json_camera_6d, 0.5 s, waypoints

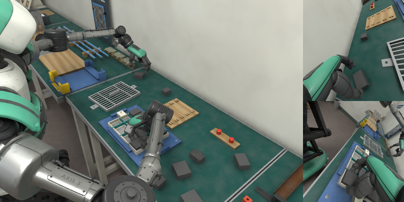R -50 149 881, 1 81 59, -62 -46 64, 42, tips 15 17 124, 24 73 125, 6 74 125, -10 43 56, -22 42 51. L -68 -177 1317, 3 83 56, -95 -15 28, 68, tips 15 -5 124, 24 -88 125, 7 -88 126, -10 -40 66, -21 -39 59. Base. Camera 670, -2 -82 -58
{"right": {"position": [-0.050, 0.149, 0.881], "rotation": [-0.787, 0.365, -0.498, -0.617, -0.458, 0.640], "gripper": 0.042, "thumb": [0.015, 0.017, 0.124], "index": [0.024, 0.073, 0.125], "middle": [0.006, 0.074, 0.125], "ring": [-0.010, 0.043, 0.056], "little": [-0.022, 0.042, 0.051]}, "left": {"position": [-0.068, -0.177, 1.317], "rotation": [-0.314, 0.544, -0.778, -0.949, -0.150, 0.278], "gripper": 0.068, "thumb": [0.015, -0.005, 0.124], "index": [0.024, -0.088, 0.125], "middle": [0.007, -0.088, 0.126], "ring": [-0.010, -0.040, 0.066], "little": [-0.021, -0.039, 0.059]}, "base": [0.000, 0.000, 0.000]}

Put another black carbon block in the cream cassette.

{"right": {"position": [-0.038, 0.144, 0.844], "rotation": [-0.776, 0.372, -0.509, -0.631, -0.451, 0.631], "gripper": 0.057, "thumb": [0.015, 0.010, 0.124], "index": [0.024, 0.082, 0.125], "middle": [0.006, 0.083, 0.125], "ring": [-0.010, 0.041, 0.062], "little": [-0.021, 0.040, 0.057]}, "left": {"position": [-0.068, -0.177, 1.317], "rotation": [-0.314, 0.544, -0.778, -0.949, -0.150, 0.278], "gripper": 0.068, "thumb": [0.015, -0.006, 0.124], "index": [0.024, -0.089, 0.125], "middle": [0.007, -0.089, 0.126], "ring": [-0.010, -0.040, 0.065], "little": [-0.021, -0.039, 0.060]}, "base": [0.000, 0.000, 0.000]}
